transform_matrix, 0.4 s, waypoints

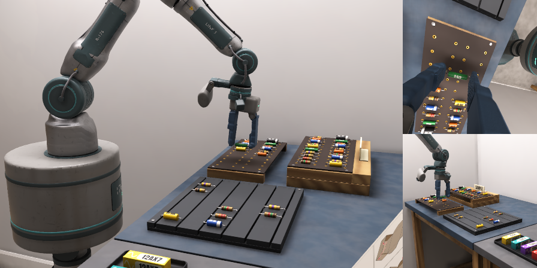R 532 -21 71, -11 4 -99, -92 38 12, 49. Camera 392 -1283 394, 3 97 -23, 100 -3 -1
matrix: -0.384 -0.916 -0.112 0.532 -0.923 0.382 0.044 -0.021 0.002 0.120 -0.993 0.071; gripper: 0.049

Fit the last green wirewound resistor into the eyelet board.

matrix: -0.395 -0.912 -0.112 0.532 -0.919 0.392 0.051 0.058 -0.002 0.123 -0.992 0.050; gripper: 0.042
